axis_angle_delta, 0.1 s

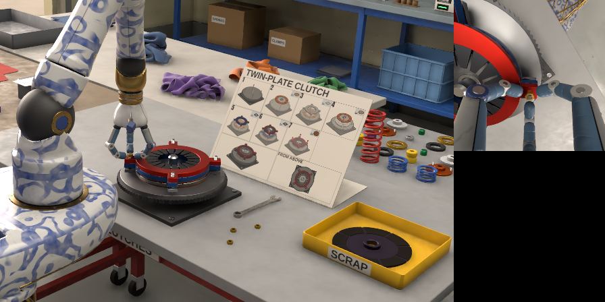R 413 147 103, 0 0 -100, -33 95 0, 25, tips 0 -21 132, 18 10 132, -18 10 133. Base. Camera -734 -1134 822, 71 60 -37, 66 -75 6

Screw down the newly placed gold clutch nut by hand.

position: 0.0 0.0 0.0; rotation: 0.00 0.00 1.00 30.8; gripper: 2.5; thumb: 0.0 0.1 0.0; index: 0.0 -0.1 0.0; middle: -0.1 -0.1 0.0
base: 0.0 0.0 0.0
